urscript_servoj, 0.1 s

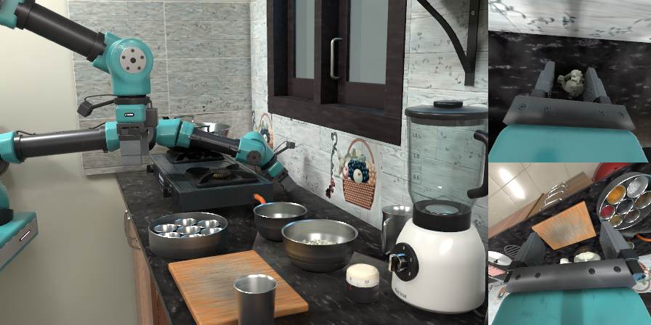R joints -7 19 103 -22 63 19, 562 -307 277, 0 0 -100, 0 100 0, 94. L joints 5 77 29 -32 33 -164, 974 367 29, 64 9 -76, 14 -99 0, 48. Camera 725 -1323 465, 6 98 -20, 100 -6 -2
servoj([-0.1275, 0.3234, 1.8027, -0.3925, 1.0948, 0.3232]) # right
rq_move(0) # right
servoj([0.0911, 1.3493, 0.5088, -0.5566, 0.5817, -2.8596]) # left
rq_move(124) # left

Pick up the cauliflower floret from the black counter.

servoj([0.0884, 1.3094, 0.5769, -0.5824, 0.5589, -2.8276]) # left
rq_move(125) # left
